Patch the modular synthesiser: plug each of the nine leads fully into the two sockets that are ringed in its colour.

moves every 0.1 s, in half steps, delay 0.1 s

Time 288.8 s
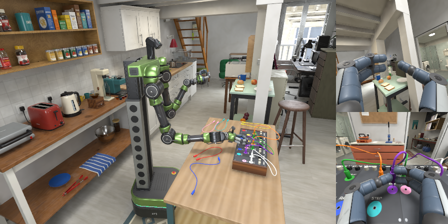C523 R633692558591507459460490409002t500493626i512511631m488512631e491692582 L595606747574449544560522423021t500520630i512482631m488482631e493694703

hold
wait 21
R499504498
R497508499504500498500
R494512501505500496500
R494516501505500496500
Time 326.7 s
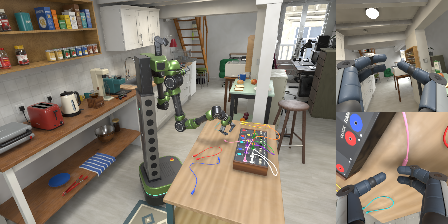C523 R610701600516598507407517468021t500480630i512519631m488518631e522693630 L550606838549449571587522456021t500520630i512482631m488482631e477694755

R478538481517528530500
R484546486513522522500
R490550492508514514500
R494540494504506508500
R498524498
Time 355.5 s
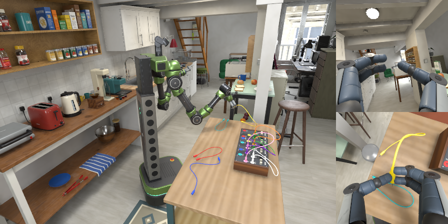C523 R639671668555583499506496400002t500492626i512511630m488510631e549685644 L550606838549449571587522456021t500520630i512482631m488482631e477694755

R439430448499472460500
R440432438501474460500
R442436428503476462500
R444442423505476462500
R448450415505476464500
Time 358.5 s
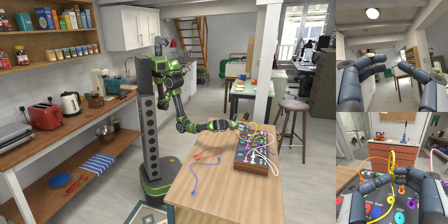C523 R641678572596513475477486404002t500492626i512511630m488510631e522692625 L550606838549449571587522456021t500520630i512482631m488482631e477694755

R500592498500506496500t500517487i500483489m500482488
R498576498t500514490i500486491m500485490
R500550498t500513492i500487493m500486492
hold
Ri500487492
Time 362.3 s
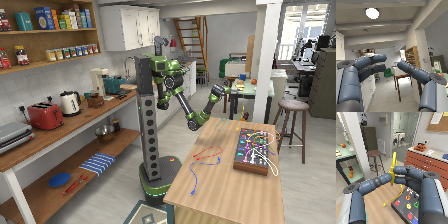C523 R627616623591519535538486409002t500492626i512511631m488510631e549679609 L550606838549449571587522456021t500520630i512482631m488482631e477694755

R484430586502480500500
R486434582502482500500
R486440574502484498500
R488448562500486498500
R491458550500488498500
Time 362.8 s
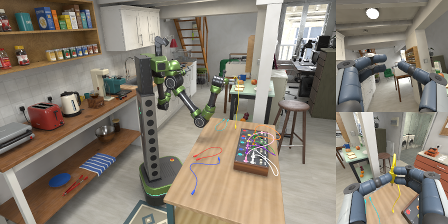C523 R624603640587519546549487414002t500492626i512511631m488510631e560672610 L550606838549449571587522456021t500520630i512482631m488482631e477694755

R493474532
hold
R498496502502498500500
R498498496
hold
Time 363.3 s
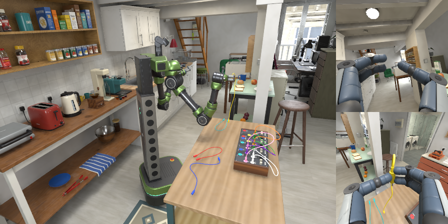C523 R624600644585519549552487416002t500492626i512511631m488510631e563670611 L550606838549449571587522456021t500520630i512482631m488482631e477694755

hold
hold
hold
hold
hold
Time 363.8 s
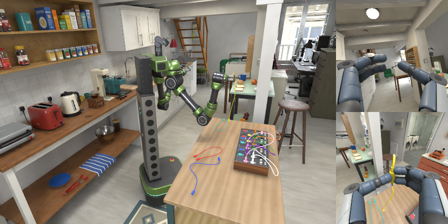C523 R624600644585519549552487416002t500492626i512511631m488510631e563670611 L550606838549449571587522456021t500520630i512482631m488482631e477694755

hold
hold
hold
hold
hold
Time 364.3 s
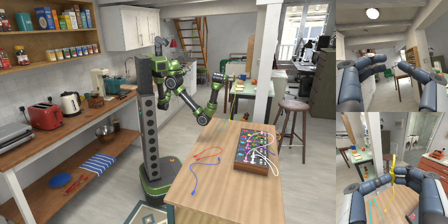C523 R624600644585519549552487416002t500492626i512511631m488510631e563670611 L550606838549449571587522456021t500520630i512482631m488482631e477694755

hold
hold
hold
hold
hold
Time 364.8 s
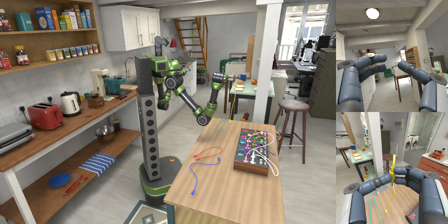C523 R624600644585519549552487416002t500492626i512511631m488510631e563670611 L550606838549449571587522456021t500520630i512482631m488482631e477694755

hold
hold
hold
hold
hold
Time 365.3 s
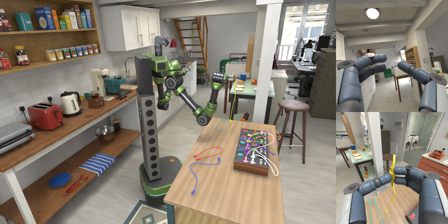C523 R624600644585519549552487416002t500492626i512511631m488510631e563670611 L550606838549449571587522456021t500520630i512482631m488482631e477694755

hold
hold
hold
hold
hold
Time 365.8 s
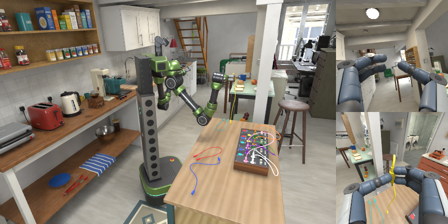C523 R624600644585519549552487416002t500492626i512511631m488510631e563670611 L550606838549449571587522456021t500520630i512482631m488482631e477694755

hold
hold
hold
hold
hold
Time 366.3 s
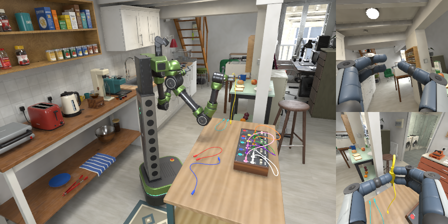C523 R624600644585519549552487416002t500492626i512511631m488510631e563670611 L550606838549449571587522456021t500520630i512482631m488482631e477694755

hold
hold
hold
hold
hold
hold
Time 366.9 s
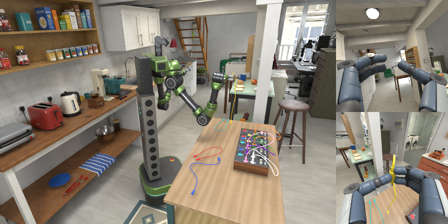C523 R624600644585519549552487416002t500492626i512511631m488510631e563670611 L550606838549449571587522456021t500520630i512482631m488482631e477694755

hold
R500528494498502500500
R502556490498504502500
R502582488498506502500
R504594486498508504500
R504598484498508504500
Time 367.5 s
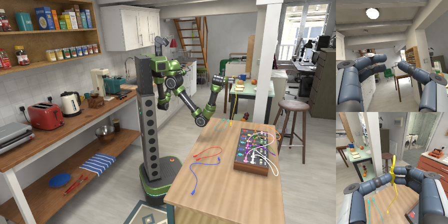C523 R624608643586520547550486415002t500492626i512511631m488510631e556677615 L550606838549449571587522456021t500520630i512482631m488482631e477694755

R505600480498510504500
R505600476498510504500
R505600472498512504500
R505598468498516504500
R505596462498518504500
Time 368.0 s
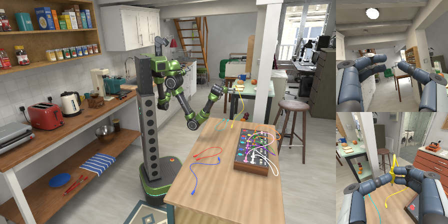C523 R626628639588523541544486411002t500492626i512511631m488510631e540687622 L550606838549449571587522456021t500520630i512482631m488482631e477694755

R505592458498522502500
R507590452500524502500
R507588448500526500500
R507586446500526500500
R505584442500526500500
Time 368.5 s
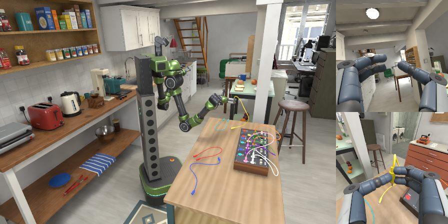C523 R627647630593524526530486406002t500492626i512511631m488510631e526692629 L550606838549449571587522456021t500520630i512482631m488482631e477694755

R506582438500526500500
R506578432500526500500
R506576430500526500500
R506570424500526498500
R506566422500526496500
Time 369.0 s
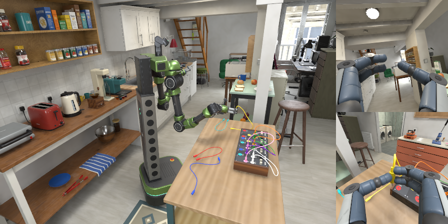C523 R629663617597524509513486402002t500492626i512511631m488510631e516694634 L550606838549449571587522456021t500520630i512482631m488482631e477694755

R506560416500526494500
R506554414500524494500
R506548410498524494500
R506544408498524492500
R510538406498524492500
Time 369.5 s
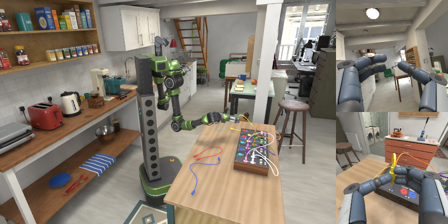C523 R631674600598520493496486401002t500492626i512511631m488510631e513695635 L550606838549449571587522456021t500520630i512482631m488482631e477694755

R516532404500524492500
R526522405500522492500
R534516407498520492500
R542510411498516492500
R544514419498514492500
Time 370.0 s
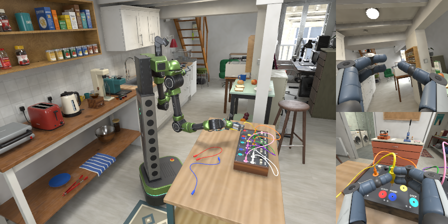C523 R636679581597514478480486403002t500492626i512511631m488510631e518694630 L550606838549449571587522456021t500520630i512482631m488482631e477694755

R532536441
R515560464
R504572484
R500566494
R500546496500502500500
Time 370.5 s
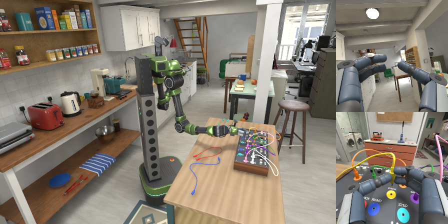C523 R641688572596511473475486404002t500492626i512511631m488510631e520693627 L550606838549449571587522456021t500520630i512482631m488482631e477694755

hold
hold
hold
hold
R498502498
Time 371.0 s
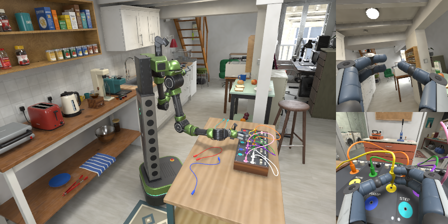C523 R641692572596511473474486404002t500492626i512511631m488510631e520693628 L550606838549449571587522456021t500520630i512482631m488482631e477694755

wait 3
R500504498502500498500
R500508498502500494500
R500514500504500492500
R500514498504500492500
R502514498
R504512496
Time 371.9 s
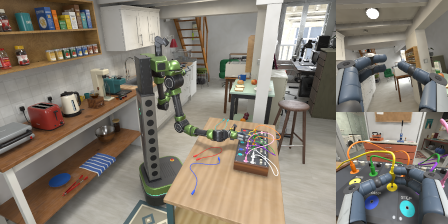C523 R641694572596508473474488404002t500492626i512511631m488510631e520693628 L550606838549449571587522456021t500520630i512482631m488482631e477694755

R504512496
R502512496
R500512496
R500512498t500514490i500486491
R500510498t500516488i500484490m500483489
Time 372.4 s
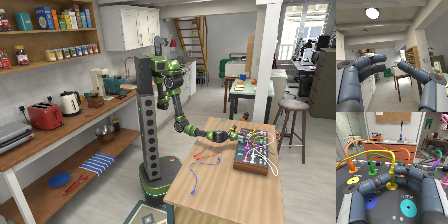C523 R642695572596507473474489404002t500492626i512511631m488510631e520693628 L550606838549449571587522456021t500520630i512482631m488482631e477694755

Rt500518486i500483488m500482488
Rt500519485i500482488m500481487
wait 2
R500508496
R500512496
R500514496
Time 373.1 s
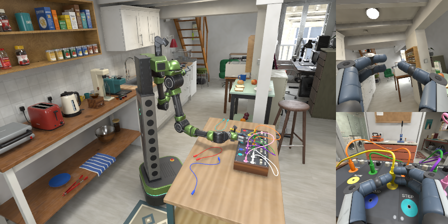C523 R642696572596507473474489404002t500492626i512511631m488510631e520693628 L550606838549449571587522456021t500520630i512482631m488482631e477694755

R500516496
R500512496
hold
hold
hold
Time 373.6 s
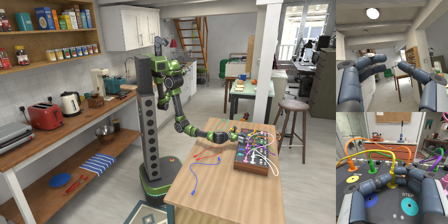C523 R642697572596507473474489404002t500492626i512511631m488510631e520693628 L550606838549449571587522456021t500520630i512482631m488482631e477694755

R500514496
R498518496
R498522496
R496526498
R496530498
R496532498
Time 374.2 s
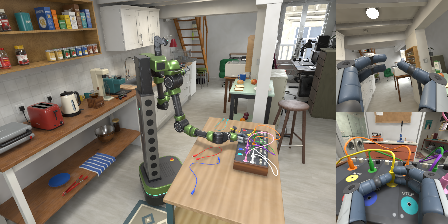C523 R641698572596507473474489404002t500492626i512511631m488510631e520693628 L550606838549449571587522456021t500520630i512482631m488482631e477694755

R496530498
R494534498
R494540498
R494544498
R494548500
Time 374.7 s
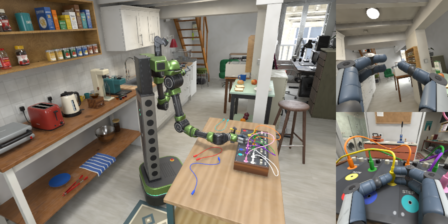C523 R642698572596505473474488404002t500492626i512511631m488510631e520693627 L549606839548449571587522456021t500520630i512482631m488482631e477694755

R502504496502500500500
hold
hold
hold
hold
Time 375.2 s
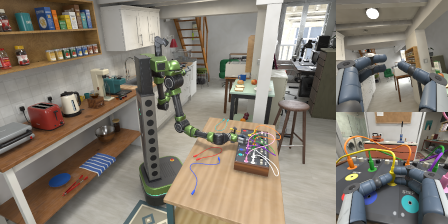C523 R642698571596506473474489404002t500492626i512511631m488510631e520693627 L550606838549449571587522456021t500520630i512482631m488482631e477694755

R498506498500500500500
R498500498
hold
hold
hold
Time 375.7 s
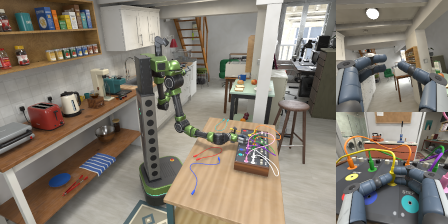C523 R642698571596506473474488404002t500492626i512511631m488510631e520693628 L550606838549449571587522456021t500520630i512482631m488482631e477694755

Rt500518486m500482488
Rt500511492i500489492m500488492
Rt500498500i500500498m500500498
Rt500489503i500507500m500507500
Rt500488504i500508500m500508500
Rt500489503m500508500
Rt500496501i500503500m500504500
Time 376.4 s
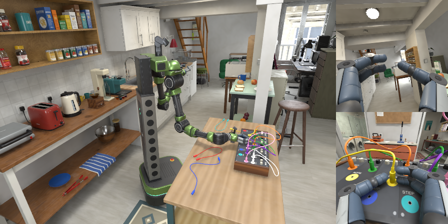C523 R642698572596506473474488404020t500480629i512518630m488518631e520693628 L550606838549449571587522456021t500520630i512482631m488482631e477694755

Rm500501500
R492502500t500501500
R470502505
R446496513t500501500
R430476516504502506500
R431450520508504512500
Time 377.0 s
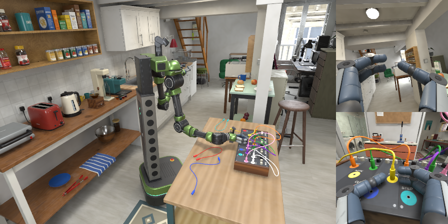C523 R637698573596506473474489404022t500480630i512519630m488519630e515694632 L550606838549449571587522456021t500520630i512482631m488482631e477694755

R449428525515508522500
R471414533521510529500
R489412544525512535500
R499416556527514537500
R502432572529514539500
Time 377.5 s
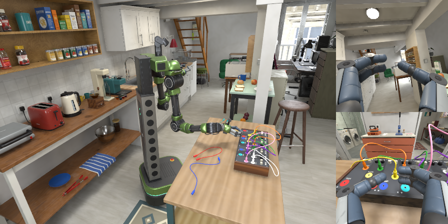C523 R629683580592526469470495405021t500480630i512519630m488519630e513695635 L550606838549449571587522456021t500520630i512482631m488482631e477694755

R504450586529514539500
R504468594529514539500
R505482598529514539500
R507490600529514539500
R507496602529514541500
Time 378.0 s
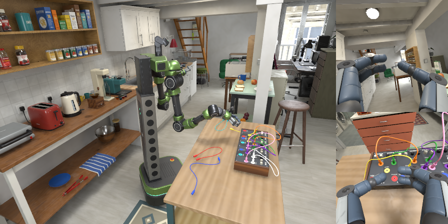C523 R630675598577555469460504408021t500480630i512519630m488519630e519694634 L550606838549449571587522456021t500520630i512482631m488482631e477694755

R507496602529514541500
R507496602529514541500
R507498600529514539500
R509500600529514539500
R509508598529514539500
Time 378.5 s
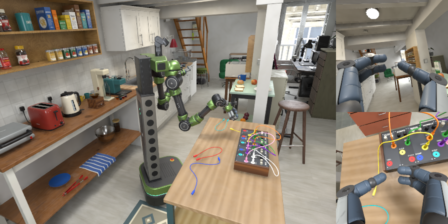C523 R631675619555580476450509414021t500480630i512519630m488519630e532691634 L550606838549449571587522456021t500520630i512482631m488482631e477694755

R510520596529512539500
R508540586529512541500
R506558574529512541500
R507576558529514541500
R505588544527514539500
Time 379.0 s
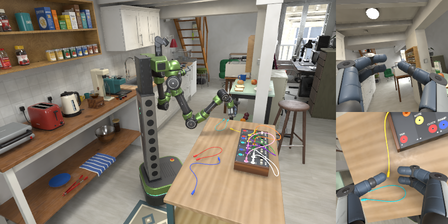C523 R633682638529595489439509421021t500480630i512519630m488519630e542688636 L550606838549449571587522456021t500520630i512482631m488482631e477694755

R505596534527514539500
R503598526527514537500
R503598520527512537500
R504594516525512533500
R502584510519508525500
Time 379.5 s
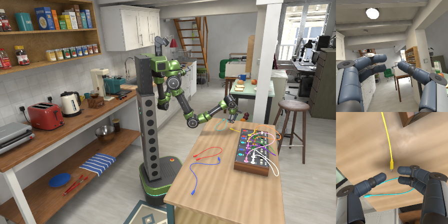C523 R633701645502600506430506429021t500480630i512519630m488519630e544687636 L550606838549449571587522456021t500520630i512482631m488482631e477694755

R500570504
R498546500
hold
hold
hold
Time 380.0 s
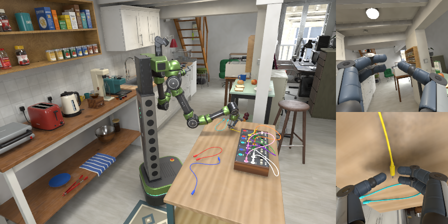C523 R633712647494599513428504431021t500480630i512519630m488519630e543687636 L550606838549449571587522456021t500520630i512482631m488482631e477694755

hold
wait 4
R498502498500502500500
R498506500500504500500
R498508502500506500500
R496512504502506500500
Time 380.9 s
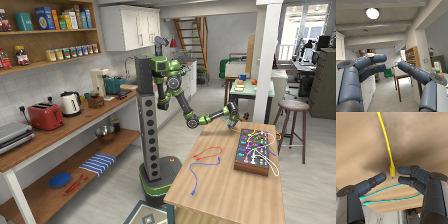C523 R633713647494599513427504432021t500480630i512519630m488519630e542688636 L550606838549449571587522456021t500520630i512482631m488482631e477694755

R496514502502508500500
R496516500502508500500
R498516498500508500500
R500516498
R500516498500504500500
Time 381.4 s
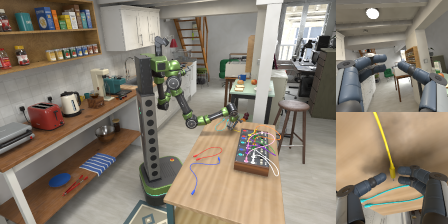C523 R633716647495599513423504436021t500480630i512519630m488519630e541689637 L550606838549449571587522456021t500520630i512482631m488482631e477694755

R498516498
R498516498
R498516498
R498516498
R498516498i500500501
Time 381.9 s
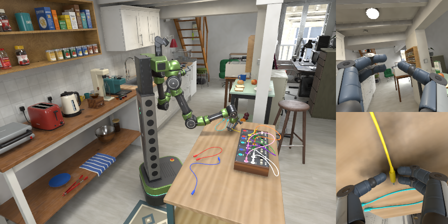C523 R633718647495599514423505437021t500480629i512519629m488519630e540689637 L550606838549449571587522456021t500520630i512482631m488482631e477694755

R498500498
hold
Ri500500502
hold
R498500498i500500502
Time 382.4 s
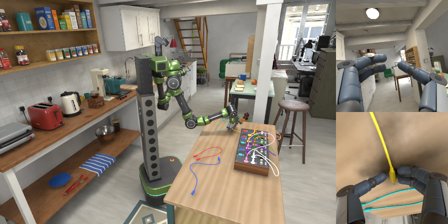C523 R633718647495599513423504437021t500480629i512518630m488519630e540689637 L550606838549449571587522456021t500520630i512482631m488482631e477694755

hold
R498502498
R498506498i500501501
hold
hold
R500506498
Ri500502502
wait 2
Rt500505500i500496501m500495500
hold
Rt500505500i500495500m500495500
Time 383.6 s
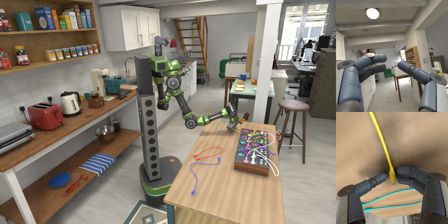C523 R633718647495599513423504437015t500484630i512515630m488516631e540689637 L550606838549449571587522456021t500520630i512482631m488482631e477694755

Rt500505500i500496501m500495500
Rt500505500i500496501m500495500
Rt500505500i500496501m500495500
Rt500501500i500500501m500499500
Rt500509494i500494497m500493496
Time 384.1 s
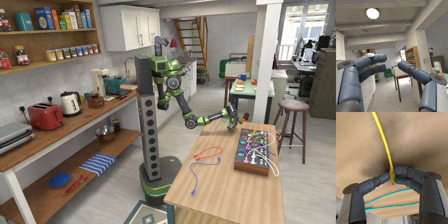C523 R633718647495599513423505437006t500488630i512512631m488511631e540689637 L550606838549449571587522456021t500520630i512482631m488482631e477694755

Rt500517486i500488492m500487491
Rt500522481i500483489m500482488
R498500498i500482489m500482488
R498492498t500518486
R498482498
